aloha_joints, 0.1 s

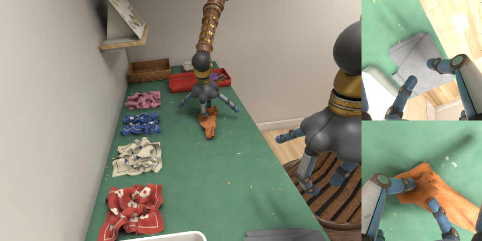R joints 23 77 -123 83 79 -70 0, 641 -147 42, -9 -22 -97, 37 90 -24, 38, tips 0 -29 177, 144 0 159, 0 28 176, -144 0 159. L joints 94 65 -93 113 66 -97 33, 502 555 238, 0 0 -100, -97 -24 0, 35, tips 0 27 179, 146 0 157, 0 -27 179, -146 0 158. Torso joints 479. Base. Camera 788 893 644, -1 -85 -52, -99 7 -10
[1.637, 1.138, -1.615, 1.978, 1.152, -1.697, 0.569, 0.18, 0.000, 0.027, 0.179, 0.146, 0.000, 0.157, 0.000, -0.027, 0.179, -0.146, 0.000, 0.158, 0.409, 1.350, -2.153, 1.450, 1.372, -1.215, -0.007, 0.19, 0.000, -0.029, 0.177, 0.144, 0.000, 0.159, 0.000, 0.028, 0.176, -0.144, 0.000, 0.159, 0.479, 0.000, 0.000, 0.000]

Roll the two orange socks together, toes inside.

[1.636, 1.138, -1.615, 1.978, 1.152, -1.697, 0.569, 0.18, 0.000, 0.027, 0.179, 0.146, 0.000, 0.158, 0.000, -0.027, 0.179, -0.146, 0.000, 0.158, 0.504, 1.342, -2.139, 1.528, 1.320, -1.106, -0.049, 0.07, 0.000, -0.020, 0.173, 0.136, 0.000, 0.165, 0.000, 0.015, 0.170, -0.136, 0.000, 0.165, 0.479, 0.000, 0.000, 0.000]
